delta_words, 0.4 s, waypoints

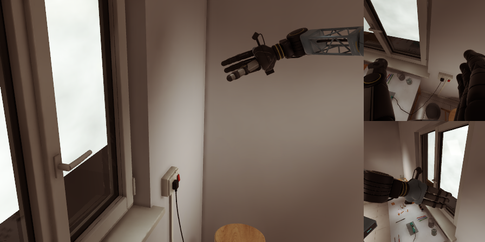R 187 319 1471, -90 43 3, 5 5 100, 152, tips 0 -92 176, 30 90 178, 0 90 178, -30 90 178. Camera 1831, 0 33 94, 100 0 0

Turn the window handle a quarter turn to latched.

R left 142 down 60 away 14 tipaway 10 cw 11 tipright 9t500500500i500500500m500500500r500500500
